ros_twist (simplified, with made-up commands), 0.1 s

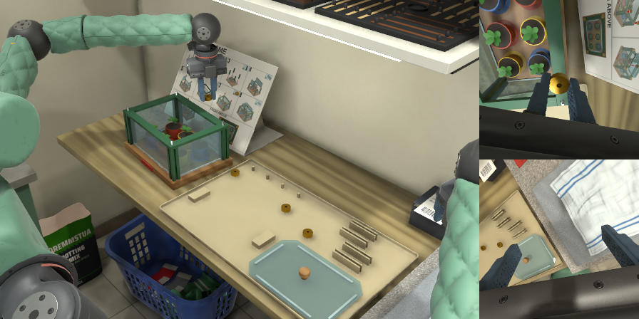R 679 -558 308, 31 14 -94, -27 -94 -23, 110. L 798 333 209, -1 0 -100, 94 -35 -1, 24. Base. Camera -43 -835 920, 53 64 -55, 77 -64 0

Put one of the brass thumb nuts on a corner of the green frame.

right_twist: {linear: {x: 0.000, y: 0.000, z: 0.000}, angular: {x: 0.00, y: 0.00, z: 0.00}}
right_gripper: {position: 0.110}
left_twist: {linear: {x: 0.008, y: 0.226, z: 0.031}, angular: {x: 0.02, y: -0.02, z: 0.71}}
left_gripper: {position: 0.001}
cmd_vel: {linear: {x: 0.000, y: 0.000}, angular: {z: 0.00}}
